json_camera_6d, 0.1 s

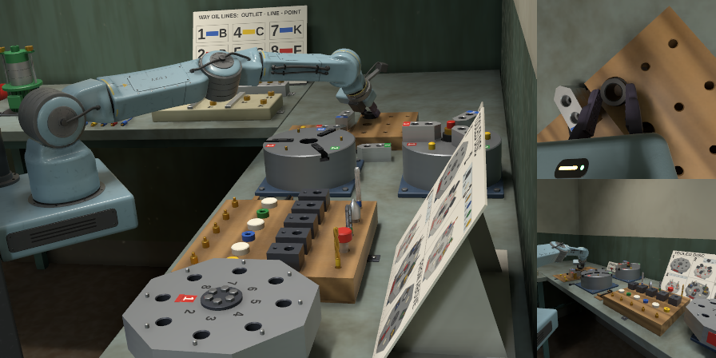R 285 -180 2071, 51 52 69, 72 18 -67, 34. Base. Camera 622, -9 -93 -35
{"arm": {"position": [0.285, -0.180, 2.071], "rotation": [0.472, -0.837, 0.279, 0.720, 0.182, -0.670], "gripper": 0.034}, "base": [0.000, 0.000, 0.000]}

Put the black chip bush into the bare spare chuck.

{"arm": {"position": [0.286, -0.181, 2.070], "rotation": [0.471, -0.837, 0.278, 0.718, 0.181, -0.672], "gripper": 0.000}, "base": [0.000, 0.000, -0.001]}
